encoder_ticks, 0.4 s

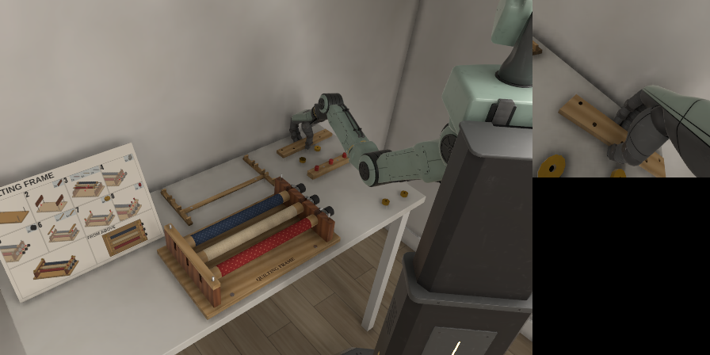R joints -23 41 60 8 -63 -20, 760 337 840, 7 -5 -100, 76 65 2, 39, tips 19 20 149, 31 76 151, 8 79 150, -13 48 80. Torso joints 609. Base. Camera -752 396 1871, 77 4 -63, 8 -100 4
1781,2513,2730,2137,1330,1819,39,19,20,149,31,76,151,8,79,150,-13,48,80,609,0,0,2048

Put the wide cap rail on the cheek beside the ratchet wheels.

1781,2513,2727,2136,1330,1818,20,21,52,142,29,62,145,7,65,145,-13,49,74,609,0,0,2048
